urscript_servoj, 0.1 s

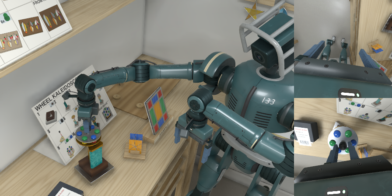R joints 78 51 -59 62 73 -104 54, 549 -443 235, 0 0 -100, -74 -68 0, 31. L joints 103 9 -81 87 -77 102 -99, 415 -31 339, 0 0 -100, 0 -100 0, 110. Torso joints 455. Base. Camera 1119 415 1145, -58 -55 -60, -72 69 6
servoj([1.3527, 0.8870, -1.0339, 1.0802, 1.2700, -1.8205, 0.9452]) # right
rq_move(184) # right
servoj([1.7976, 0.1485, -1.4087, 1.5247, -1.3517, 1.7724, -1.7254]) # left
rq_move(0) # left
set_torso([0.455])
set_base([0.000, 0.000, 0.0000])

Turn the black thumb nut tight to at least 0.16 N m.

servoj([1.3604, 0.8883, -1.0495, 1.0792, 1.2762, -1.8176, 0.4580]) # right
set_base([0.000, 0.000, -0.0001])
